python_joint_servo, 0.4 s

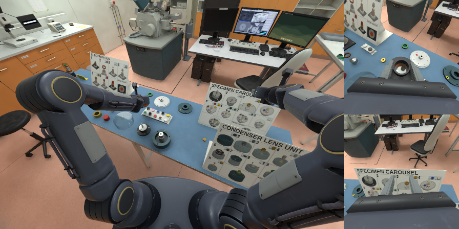R joints -51 18 -77 104 51 15 121, 564 -380 331, 81 -14 -57, -17 -99 0, 40. L joints 0 30 -2 110 -130 26 -57, 608 268 183, 79 18 -59, 21 -98 -1, 45. Torso joints 567. Base. Camera 50 8 726, 63 7 -77, 11 -99 0
right.servo_j([-0.885, 0.312, -1.342, 1.810, 0.893, 0.259, 2.110])
right.gripper.move(0.040)
left.servo_j([0.003, 0.524, -0.027, 1.915, -2.269, 0.460, -1.003])
left.gripper.move(0.045)
torso.move(0.567)
base.move(0.000, 0.000, 0.000)

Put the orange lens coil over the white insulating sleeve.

right.servo_j([-0.882, 0.311, -1.339, 1.810, 0.894, 0.257, 2.108])
left.servo_j([-0.148, 0.415, 0.039, 2.192, -2.190, 0.678, -0.916])
left.gripper.move(0.035)
